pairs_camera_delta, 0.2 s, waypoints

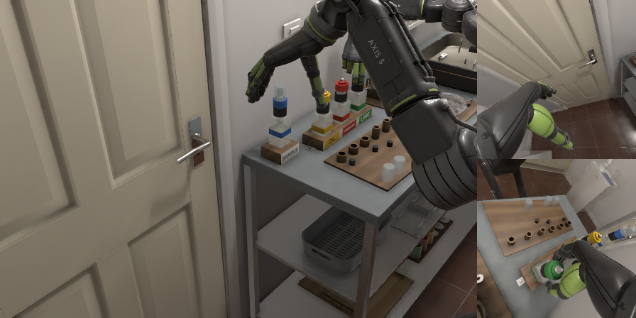R 397 -275 1632, 9 71 70, -24 69 -68, 47, tips 15 16 124, 24 78 125, 6 78 125, -10 40 66, -21 39 59. L 90 -111 879, 5 84 54, 90 20 -38, 96, tips 15 12 123, 21 -106 124, 4 -106 125, -13 -107 122, -28 -104 102. Base. Camera 831, -4 -84 -54

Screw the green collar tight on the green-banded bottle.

R: position x=-1 y=+0 z=+0 rotation rx=-2.2 ry=-41.4 rz=-26.8 grip=-1 thumb thumb_x=+0 thumb_y=+0 thumb_z=+0 index index_x=+0 index_y=-1 index_z=+0 middle middle_x=+0 middle_y=+0 middle_z=+0 ring ring_x=+0 ring_y=-1 ring_z=-2 little little_x=+0 little_y=+0 little_z=-1 | L: position x=+0 y=+0 z=-1 rotation rx=+0.1 ry=+0.0 rz=+0.0 | base forward=+0 left=+0 turn_left=+0.1
